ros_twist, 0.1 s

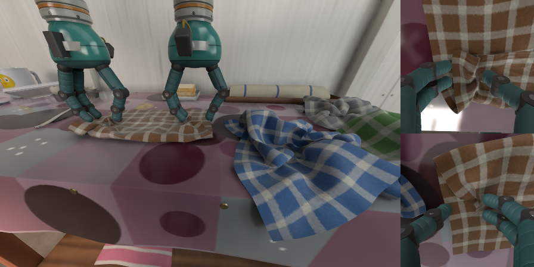R 449 45 828, 0 -1 -100, -1 100 -1, 39, tips 0 -28 145, 12 27 147, -12 27 147. L 427 236 828, 0 -1 -100, -1 -100 1, 38, tips 0 28 145, 12 -27 147, -12 -27 147. Base. Head 6 29. Camera 185 9 925, 87 9 -48, 10 -99 0

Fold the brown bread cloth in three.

right_twist: {linear: {x: 0.005, y: 0.001, z: 0.060}, angular: {x: 0.00, y: 0.00, z: 0.00}}
right_gripper: {position: 0.038}
right_thumb: {thumb_x: 0.000, thumb_y: 0.000, thumb_z: 0.000}
right_index: {index_x: 0.000, index_y: 0.000, index_z: 0.000}
right_middle: {middle_x: 0.000, middle_y: 0.000, middle_z: 0.000}
left_twist: {linear: {x: 0.005, y: 0.001, z: 0.060}, angular: {x: 0.00, y: 0.00, z: 0.00}}
left_gripper: {position: 0.038}
left_thumb: {thumb_x: 0.000, thumb_y: 0.000, thumb_z: 0.000}
left_index: {index_x: 0.000, index_y: 0.000, index_z: 0.000}
left_middle: {middle_x: 0.000, middle_y: 0.000, middle_z: 0.000}
cmd_vel: {linear: {x: 0.000, y: 0.000}, angular: {z: 0.00}}
head: {pan: 0.00, tilt: 0.00}
